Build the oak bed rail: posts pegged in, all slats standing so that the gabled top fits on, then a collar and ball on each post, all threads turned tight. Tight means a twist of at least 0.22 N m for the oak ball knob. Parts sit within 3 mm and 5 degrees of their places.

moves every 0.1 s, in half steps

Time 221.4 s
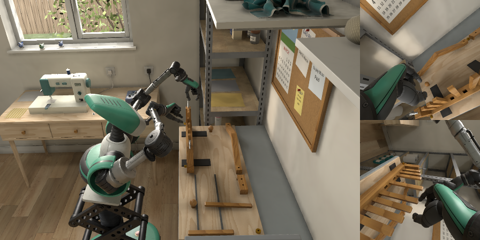C532 R493728622579562502499498600022t515521624i515573625m506543571r490540562l479539556e471694516 L511720669500600499400500500015t515475625i516431625m506457574r490460566l479461560e430729691

R534490413499502511500m499500504r500500502l500500502
R554494409500502513500m500500502r500500502
R563496407499500514500r500500502l500500502
R564498406498500513500m500500501r500500502e499530409
R563498407499502511500r500500502l501500502e493530414
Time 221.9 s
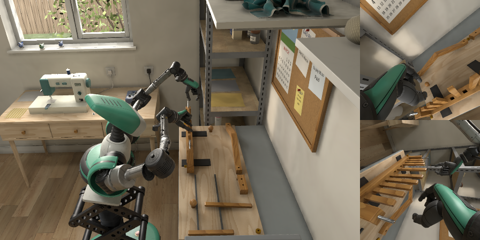C532 R507728597572570502499499600022t515521624i515573626m506543574r490540565l478539558e473701491 L511720668500600499400500500015t515475625i516431625m506457574r490460566l479461560e430729691

R562498410499502511500e491534421
R564498409499500511500e488536431
R565498407500500513500e486536438
R565496407500500513500e486534446
R564496409499502511500e484528453
